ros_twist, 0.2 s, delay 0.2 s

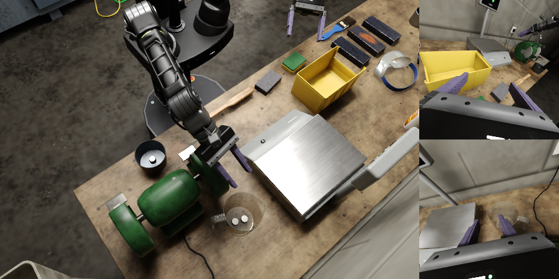R 775 -317 238, 70 16 -69, 13 -99 -9, 50. L 474 279 177, 62 -66 -43, -69 -72 12, 110. Camera 958 -570 1044, -36 28 -89, 61 79 0

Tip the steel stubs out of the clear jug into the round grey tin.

right_twist: {linear: {x: 0.049, y: 0.032, z: -0.101}, angular: {x: -0.32, y: 0.08, z: -0.20}}
right_gripper: {position: 0.050}
left_twist: {linear: {x: 0.000, y: 0.002, z: -0.001}, angular: {x: 0.00, y: 0.00, z: 0.00}}
left_gripper: {position: 0.110}
